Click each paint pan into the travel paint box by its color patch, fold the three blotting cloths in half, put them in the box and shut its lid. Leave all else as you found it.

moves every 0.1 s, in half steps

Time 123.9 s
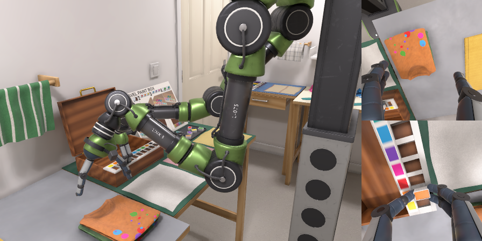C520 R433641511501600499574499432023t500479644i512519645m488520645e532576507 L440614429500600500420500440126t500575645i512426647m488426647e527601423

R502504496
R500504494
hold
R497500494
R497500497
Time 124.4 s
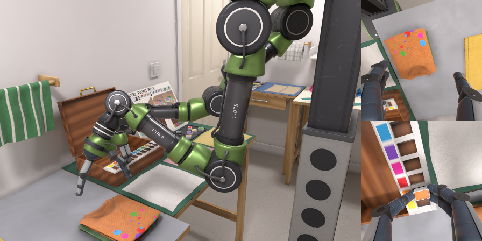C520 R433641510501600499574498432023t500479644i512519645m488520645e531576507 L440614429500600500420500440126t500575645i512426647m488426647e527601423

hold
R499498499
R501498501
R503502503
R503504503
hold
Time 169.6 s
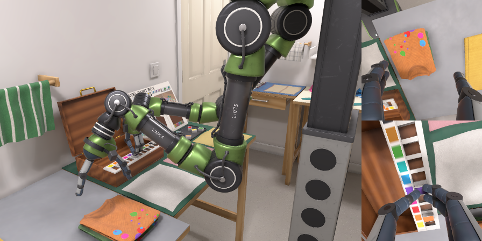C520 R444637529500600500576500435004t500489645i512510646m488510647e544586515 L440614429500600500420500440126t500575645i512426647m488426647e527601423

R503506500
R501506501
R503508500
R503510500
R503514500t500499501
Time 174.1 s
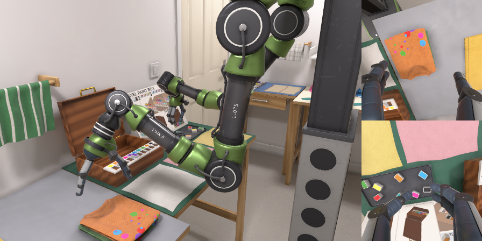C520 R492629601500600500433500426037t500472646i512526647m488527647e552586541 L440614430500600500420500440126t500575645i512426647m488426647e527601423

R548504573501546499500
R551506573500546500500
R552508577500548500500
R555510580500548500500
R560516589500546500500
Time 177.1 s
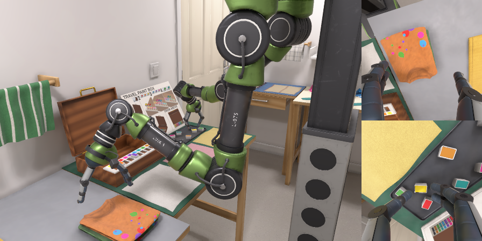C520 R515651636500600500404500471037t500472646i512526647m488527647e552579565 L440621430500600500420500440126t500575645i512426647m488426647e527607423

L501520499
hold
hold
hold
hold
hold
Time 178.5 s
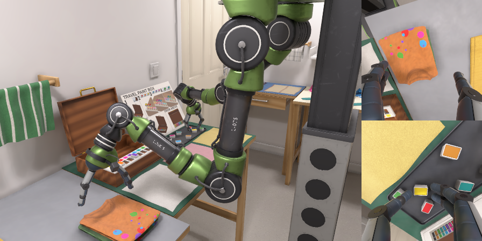C520 R515653636500600500405500469037t500472646i512526647m488527647e552582565 L440623430500600500420500440126t500575645i512426647m488426647e527610423

R501508501
R501508499
R501508499
R501506499
hold
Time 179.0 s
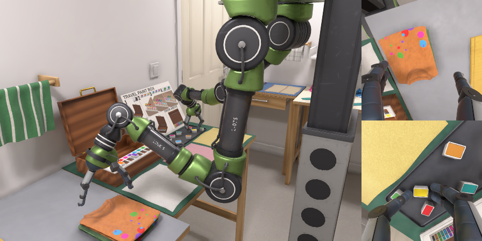C520 R515655636500600500405500468037t500472646i512526647m488527647e552582565 L440623430500600500420500440126t500575645i512426647m488426647e527610423

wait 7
Rt500501500i500498500m500498500
Rt500505500i500494500m500494500
R503498497
Rt500505500i500494500m500494500
Rt500501500i500499500m500494500
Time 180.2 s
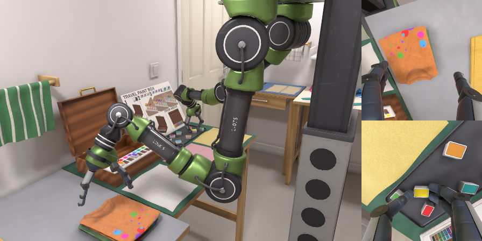C520 R515656636500600500405500468028t500476646i512522647m488521647e552582565 L440623430500600500420500440126t500575645i512426647m488426647e527610423

Rm500494500
Rt500501499i500497499m500499499
Rt500508498i500492498m500496498
Rt500515495i500488496m500492496
Rt500518493i500486495m500488495
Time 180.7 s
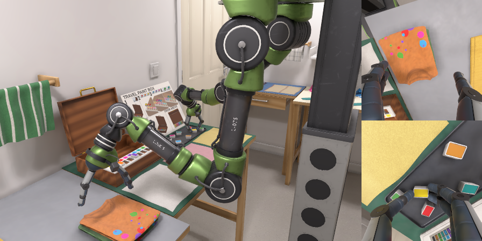C520 R515656636500600500405500468025t500477645i512520647m488519646e552582565 L440623430500600500420500440126t500575645i512426647m488426647e527610423

Rt500517494m500488496
hold
Ri500486495
Rm500487496
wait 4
R501490499
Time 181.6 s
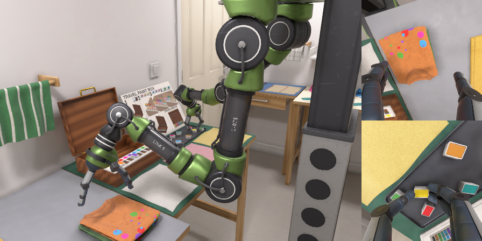C520 R515656636500600500405500468024t500478645i512520647m488519646e552582565 L440623430500600500420500440126t500575645i512426647m488426647e527610423

R501484499
R501474499
R500466494500498500500
R488446475500488500500
R472428452500476500500
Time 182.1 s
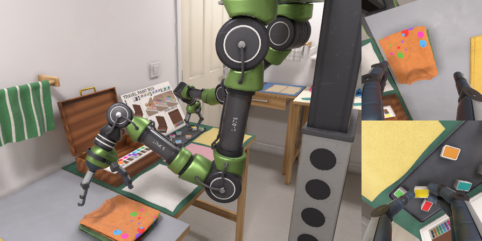C520 R514651636500600500406500466024t500478645i512520647m488519646e553584564 L440623430500600500420500440126t500575645i512426647m488426647e527610423

R459424432500464500500
R454436420500458500500
R451452417500452500500
R451462417500450500500
R451470420500450500500
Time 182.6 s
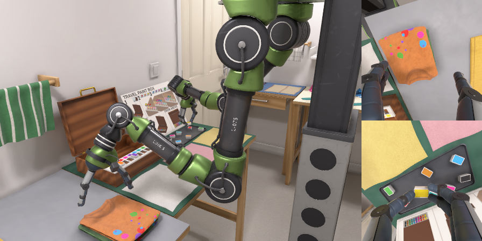C520 R505638621500600500420500441024t500478645i512520647m488519646e554592552 L440623430500600500420500440126t500575645i512426647m488426647e527610423

R451474420500450500500
R452478422500450500500
R451480420500450500500
R451482420500450500500
R451484420500452500500
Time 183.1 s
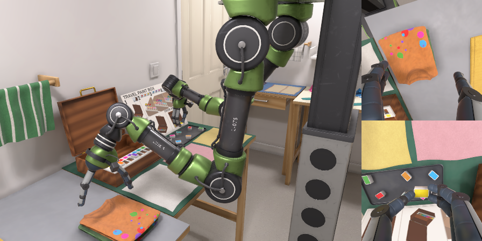C520 R495634606500600501443501418024t500478645i512520647m488519646e554596541 L440623430500600500420500440126t500575645i512426647m488426647e527610423

R451486420499452501500
R451488420499450501500
R451490420499450501500
R451490420500450500500
R451490417500450500500
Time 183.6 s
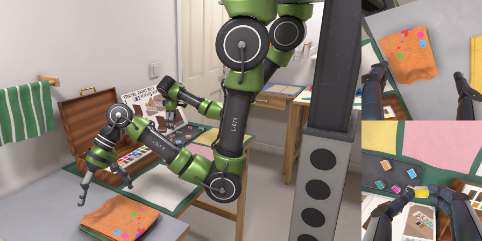C520 R483631588500600500478500402024t500478645i512520647m488519646e554598534 L440623430500600500420500440126t500575645i512426647m488426647e527610423

R451490417500450500500
R448492417500450500500
R448494417499452501500
R448494417499452501500
R450494416499450501500
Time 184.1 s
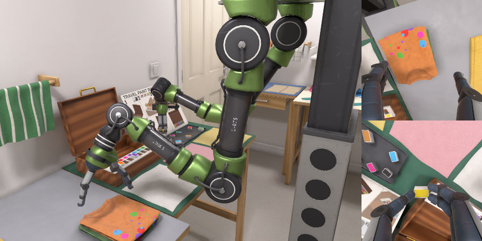C520 R472630571500600500513500401024t500478645i512520647m488519646e553599527 L440623430500600500420500440126t500575645i512426647m488426647e527610423

R448496414500450500500
R447496413500450500500
R444498410500450500500
R444498410499450501500
R443498409499450501500
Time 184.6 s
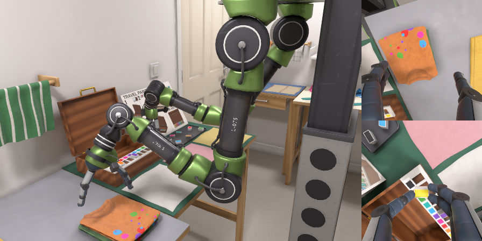C520 R461630553501600501547500412024t500478645i512520647m488519646e550598522 L440623430500600500420500440126t500575645i512426647m488426647e527610423

R441498407499450501500
R439500401499450501500
R436502398499452501500
R434504393499452501500
R431506390500454503500
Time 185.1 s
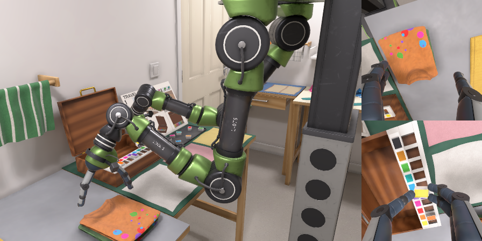C520 R447630533501600500575500434024t500478645i512520647m488519646e544595516 L440623430500600500420500440126t500575645i512426647m488426647e527610423

R428506387500458503500
R430510385499464501500t500515495
R430514385499476501500
R435520391499486501500
R452524422
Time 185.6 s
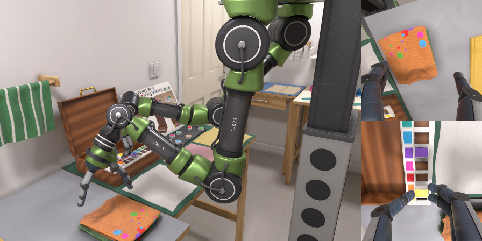C520 R432633510500600500588500453024t500478645i512520647m488519646e533587508 L440623429500600500420500440126t500575645i512426647m488426647e527610423

R476526457
R493524487
R501520499
R504512502
hold
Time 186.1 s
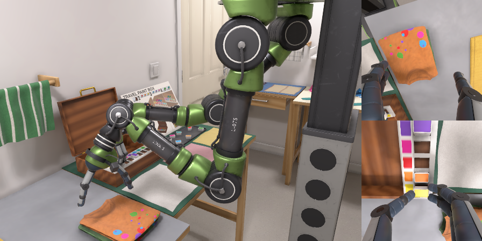C520 R428638504500600500588500453024t500478645i512520647m488519646e530584506 L440623430500600500420500440126t500575645i512426647m488426647e527610423

hold
hold
hold
hold
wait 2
R504498504
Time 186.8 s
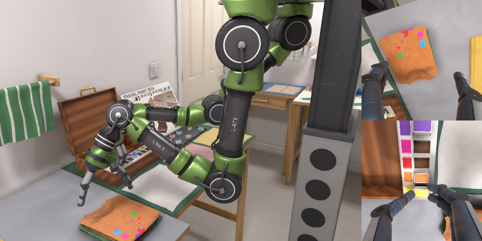C520 R429638504500600500588500453024t500478645i512520647m488519646e531584506 L440623430500600500420500440126t500575645i512426647m488426647e527610423

hold
hold
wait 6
Ri500485494m500487495
Rt500513496i500507500
hold
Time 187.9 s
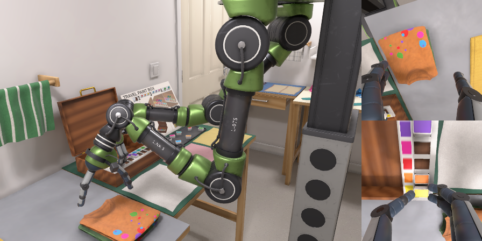C520 R429638505500600500588500453025t500478645i512521647m488519646e531584506 L440623430500600500420500440126t500575645i512426647m488426647e527610423

hold
Rt500512497i500507500m500485495
Rt500511497
Ri500503500m500483494
hold
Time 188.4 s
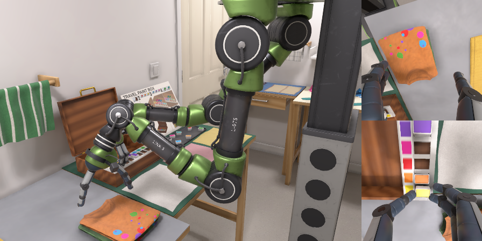C520 R429638505500600500588500453028t500480645i512531647m488521647e531584506 L440623430500600500420500440126t500575645i512426647m488426647e527610423

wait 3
R500500500500496500500
R497504500500492500500
R497504500
R500504500
hold
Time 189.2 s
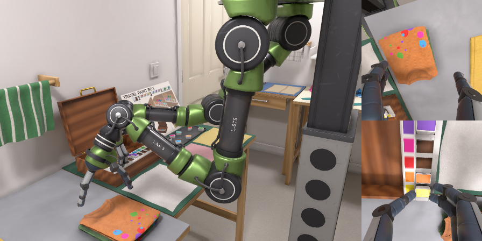C520 R428639505500600500590500456028t500480645i512531647m488521647e530584506 L440623430500600500420500440126t500575645i512426647m488426647e527610423

hold
R503500500
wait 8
Ri500510500
hold
Ri500510500
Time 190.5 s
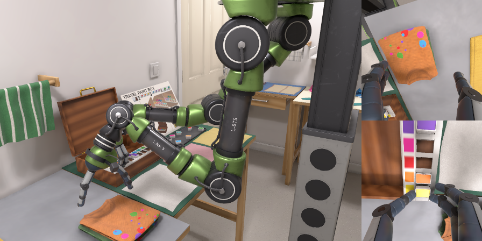C520 R428639505500600500590500456031t500480645i512537647m488521647e530584506 L440623430500600500420500440126t500575645i512426647m488426647e527610423

Ri500508500
hold
hold
hold
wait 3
R503498500500498500500
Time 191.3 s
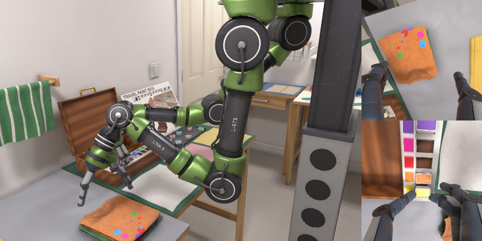C520 R428639505500600500590500457035t500480645i512544647m488521647e530584506 L440623430500600500420500440126t500575645i512426647m488426647e527610423

R504500502
hold
R504502502
R503502500
R503504500
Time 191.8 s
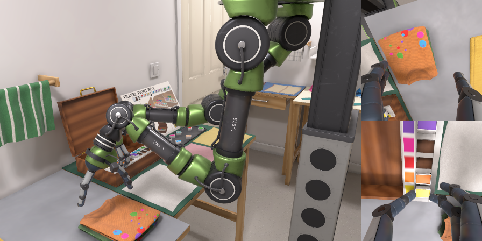C520 R428640505500600500590500457035t500480645i512544647m488521647e530584507 L440623429500600500420500440126t500575645i512426647m488426647e527610423

R503504500
R503504500
R503502500
R503504500
hold
R504506502
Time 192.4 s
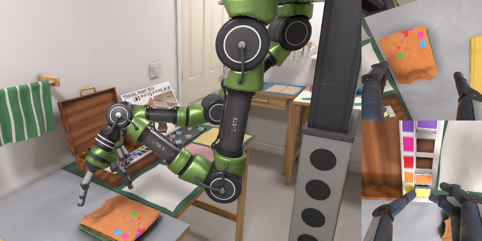C520 R428641505500600500590500457035t500480645i512544647m488521646e530584506 L440623430500600500420500440126t500575645i512426647m488426647e527610423

R504508502
hold
R503498500
hold
hold
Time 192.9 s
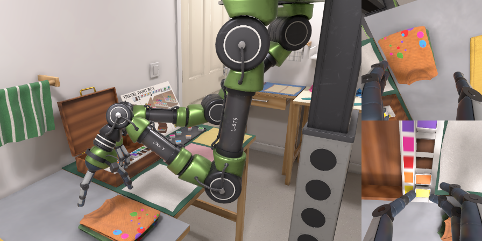C520 R428641505500600500590500457035t500480645i512544647m488521646e530584507 L440623429500600500420500440126t500575645i512426647m488426647e527610423

hold
hold
hold
Rt500491500m500507500
Rm500506500
Rt500492499m500506499
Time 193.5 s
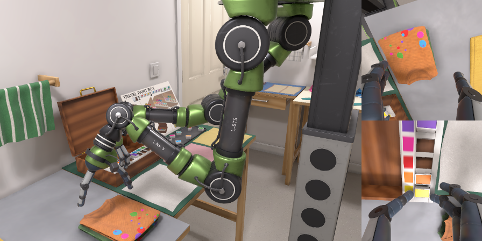C520 R428641505500600500590500457044t500474645i512544647m488524646e530584506 L440623430500600500420500440126t500575645i512426647m488426647e527610423

Rt500492499m500507499
Rt500496500m500507500
Rt500498501m500504501
Rm500501501
Rt500501501
hold
Rm500499500
Rt500502500
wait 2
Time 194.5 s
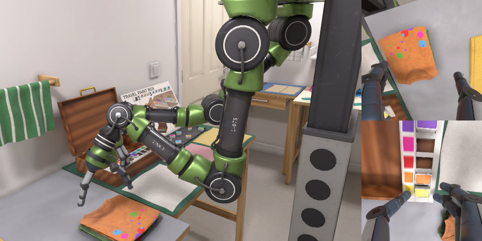C520 R428640505500600500590500457050t500470645i512544647m488530646e530584506 L440623430500600500420500440126t500575645i512426647m488426647e527610423

R504490502
R504482502
R504480502500508500500t500499500
R503484500500516500500
R504486499501522501500
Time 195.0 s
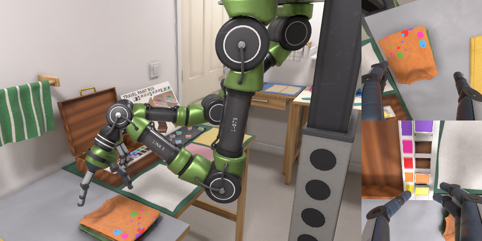C520 R428638505500600500588500453050t500470645i512544647m488530646e530584506 L440623430500600500420500440126t500575645i512426647m488426647e527610423

R504488499501524501500
hold
R503494500500510500500
hold
hold
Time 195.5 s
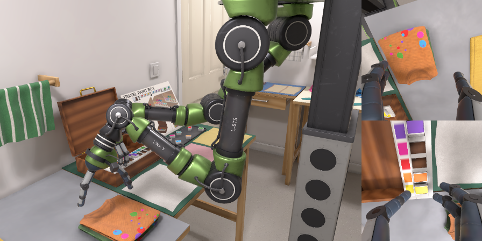C520 R428637505500600500583500445050t500470645i512544647m488530646e530583505 L440623430500600500420500440126t500575645i512426647m488426647e527610423

hold
Rt500504500i500496499m500496500
Rt500512500i500489499m500488500
Rt500512500i500488500
Rt500512500i500488500m500488500
Rt500505500i500488500m500489500
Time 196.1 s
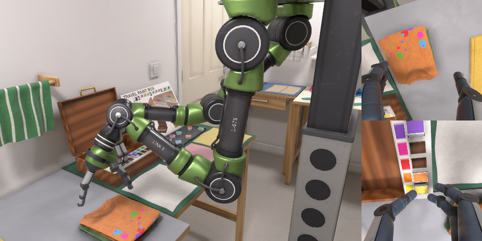C520 R428637505500600500583500445024t500483646i512532647m488517647e529583505 L440623430500600500420500440126t500575645i512426647m488426647e527610423

Rt500505500i500488500m500495500
Rt500505500i500488500m500495500
Rt500504500i500488500
Ri500488500
Rt500504498i500498499m500496499
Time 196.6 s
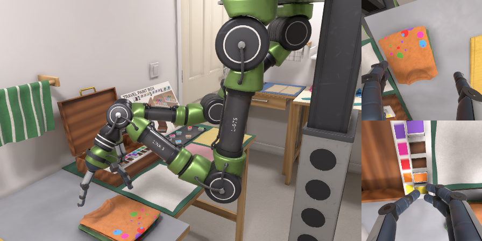C520 R428637505500600500583500445008t500488646i512516647m488511647e529583505 L440623430500600500420500440126t500575645i512426647m488426647e527610423

Rt500501500i500497500m500499500
Ri500497500
Rm500501500
Rt500499500m500501500
Ri500498500
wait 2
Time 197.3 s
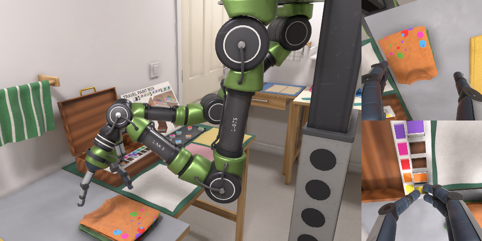C520 R428637505500600500583500445005t500488645i512511647m488510646e529583505 L440623430500600500420500440126t500575645i512426647m488426647e527610423

R503500500
R503502500
R503506500
R504506502
R504506502
R504506502
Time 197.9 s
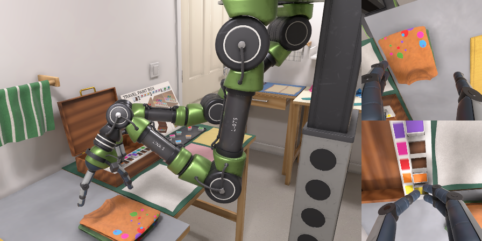C520 R428638504500600500583501445005t500488645i512510647m488510646e529583505 L440623429500600500420500440126t500575645i512426647m488426647e527610423

R503510500
R503512500
R504514502
R504516502t500500501
R504518502
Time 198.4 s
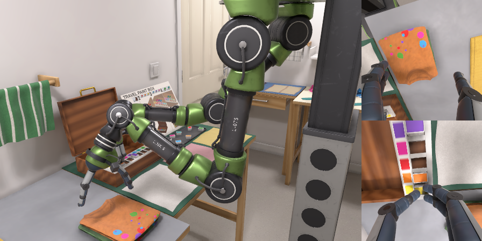C520 R428638504499600500583501445005t500489645i512510646m488510646e529583505 L440623429500600500420500440126t500575645i512426647m488426647e527610423

R504520502m500500501
R504524502
R504524502
R501500501500500500500t500498501
hold
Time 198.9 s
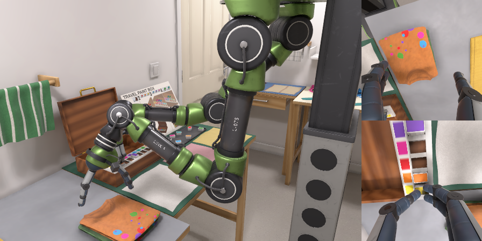C520 R428638504499600500583501445004t500489645i512511646m488511646e529582505 L440623429500600500420500440126t500575645i512426647m488426647e527610423

hold
R504500502
hold
hold
R507500502
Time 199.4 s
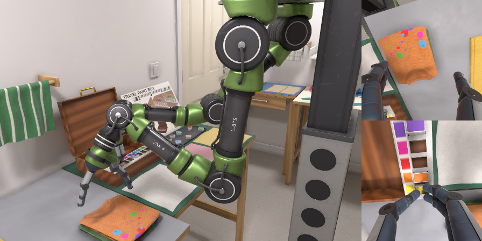C520 R428638504499600500583501445005t500488646i512510647m488510647e529583505 L440623429500600500420500440126t500575645i512426647m488426647e527610423

R507490502500500497500t500489500i500509500m500510500
R510478507t500479499i500517500m500521499
R523468536500502500500t500480499m500517499
R542464572500508500500t500491500i500510500m500510500
R560470600500514500500t500500499m500502500
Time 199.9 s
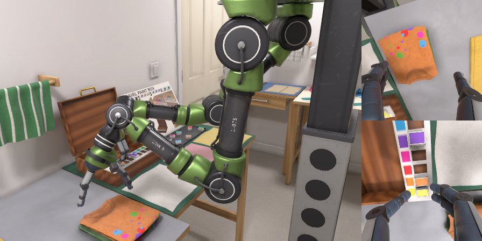C520 R431634509500600501583501444041t500469645i512526647m488527646e532586507 L439623429500600500420500440126t500575645i512426647m488426647e527610423

R568474614500518500500t500503500
R570482617500522500500
R569486619500526500500
R568488617500528500500
R568490617501530499500
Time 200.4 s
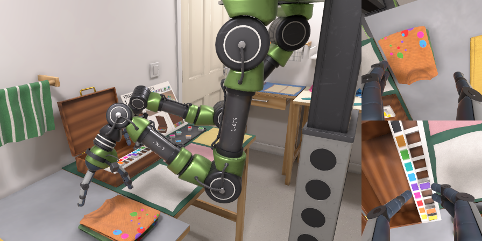C520 R443630531499600500574501433039t500471645i512527647m488527647e542594516 L440623430500600500420500440126t500575645i512426647m488426647e527610423

R569492619501530499500
R569494619500530497500
R569496619500530500500
R569496619500530500500
R569498619500530500500
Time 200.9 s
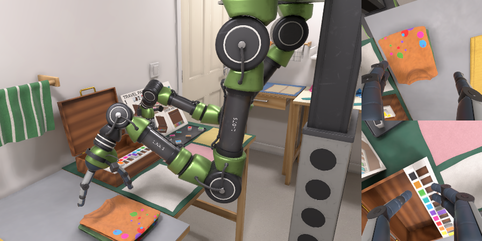C520 R458629557500600500556500417039t500472645i512527647m488527647e550598524 L440623430500600500420500440126t500575645i512426647m488426647e527610423

R569498619501532499500
R569500619501532499500
R567502617501532499500
R566502619500530500500
R567504617500530500500
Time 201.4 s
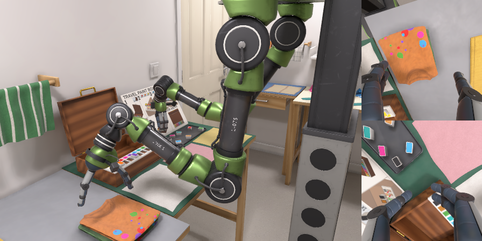C520 R471629579500600500538500408038t500472645i512527647m488527647e554599532 L440623430500600500420500440126t500575645i512426647m488426647e527610423

R567506617500530500500
R567508617501528499500
R566510619501528499500
R567512617501528499500
R568516617501528499500
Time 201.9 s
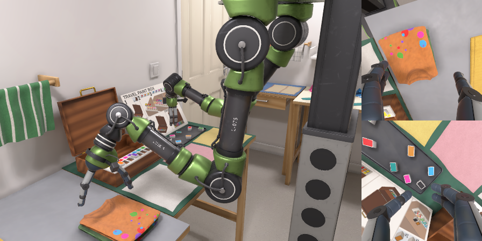C520 R486631606500600500517500401038t500472645i512527647m488527646e557597541 L440623430500600500420500440126t500575645i512426647m488426647e527610423

R567518617500526500500
R566522616501524501500
R568526615501522501500
R565532612503518500500
R565542609501514499500
